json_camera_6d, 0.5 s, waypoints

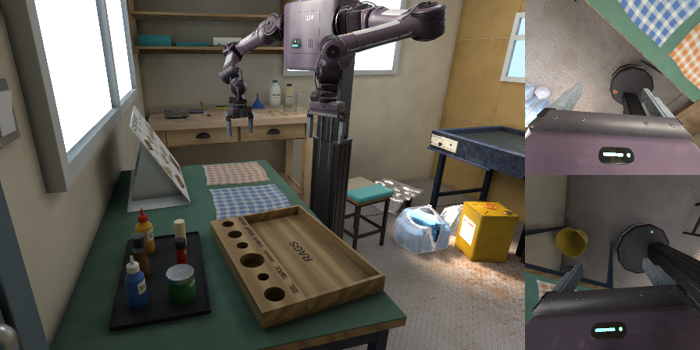R -107 -208 1610, 0 94 34, 79 -21 58, 110. L 213 -130 1133, 0 94 34, -74 -23 63, 110. Base. Camera 460, 0 -94 -35
{"right": {"position": [-0.107, -0.208, 1.610], "rotation": [-0.616, -0.270, 0.740, 0.787, -0.211, 0.579], "gripper": 0.110}, "left": {"position": [0.213, -0.130, 1.133], "rotation": [-0.670, 0.254, -0.697, -0.742, -0.232, 0.629], "gripper": 0.110}, "base": [0.000, 0.000, 0.000]}

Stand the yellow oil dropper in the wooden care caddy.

{"right": {"position": [-0.107, -0.208, 1.609], "rotation": [-0.616, -0.271, 0.740, 0.788, -0.211, 0.579], "gripper": 0.110}, "left": {"position": [0.213, -0.129, 1.132], "rotation": [-0.671, 0.254, -0.696, -0.741, -0.234, 0.629], "gripper": 0.110}, "base": [0.043, 0.114, -0.092]}
